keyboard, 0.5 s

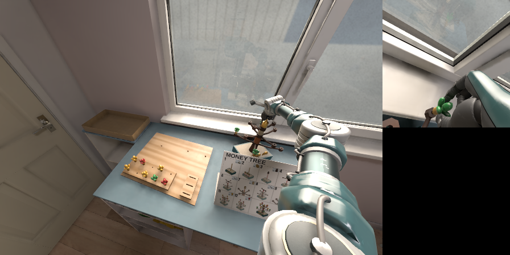R 466 519 660, 3 100 -1, 54 0 84, 9, tips 15 31 124, 15 66 125, 7 44 63, -10 43 56, -22 42 51. Base. Head -30 40. Camera 1614, 0 64 76, 100 0 0

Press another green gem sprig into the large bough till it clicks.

> f8 x9
